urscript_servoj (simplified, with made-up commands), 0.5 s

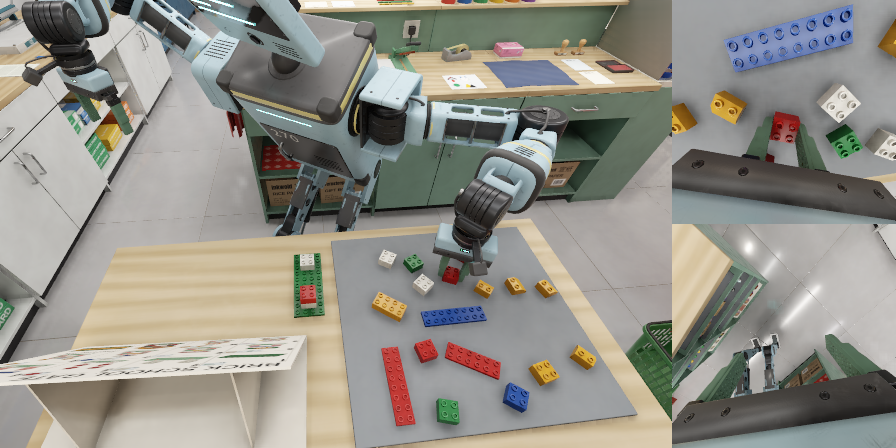R joints 13 133 37 108 131 -87 38, 434 -313 220, 0 0 -100, 0 -100 0, 110. L joints 112 109 -77 124 -86 90 25, 305 521 24, 1 0 -100, 16 -99 0, 32. Torso joints 334. Base. Camera 789 495 625, -60 -33 -73, -49 87 0
right: servoj([0.2232, 2.3143, 0.6449, 1.8840, 2.2870, -1.5208, 0.6620])
right: rq_move(0)
left: servoj([1.9484, 1.8976, -1.3508, 2.1673, -1.4960, 1.5679, 0.4385])
left: rq_move(181)
set_torso([0.334])
set_base([0.000, 0.000, 0.0000])

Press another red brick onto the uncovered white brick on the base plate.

left: servoj([1.9589, 1.8951, -1.3039, 2.1624, -1.4674, 1.6174, 0.4399])
left: rq_move(253)
set_base([0.000, 0.000, -0.0002])
